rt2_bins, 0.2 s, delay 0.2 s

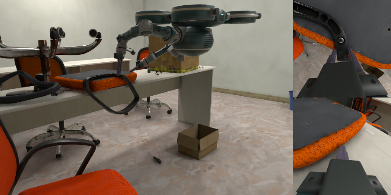R 447 233 798, 51 69 -51, 81 -59 1, 0. L 241 467 842, 11 11 -99, 70 -72 0, 37. Camera -1031 1351 1075, 72 -64 -25, -67 -74 -1

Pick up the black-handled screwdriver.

0 128 128 128 128 128 127 255 128 128 128 128 128 128 255
